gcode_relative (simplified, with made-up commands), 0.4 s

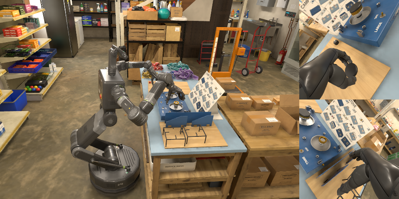R 391 -402 242, 0 0 -100, 99 17 0, 96, tips 15 -12 123, 21 106 124, 4 106 125, -13 107 122, -28 104 102. L 496 215 64, 0 0 -100, -73 69 0, 39, tips 15 -20 124, 24 -74 125, 6 -74 125, -10 -42 56, -22 -42 51. Base. Camera -227 -1550 962, 31 82 -49, 94 -33 3

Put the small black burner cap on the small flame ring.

T1 G91 G1 X0.1 Y-0.4 Z-0.2
T2 G91 G1 X-41.3 Y-97.7 Z18.0 A0.0 B0.0 C0.0 S24.6
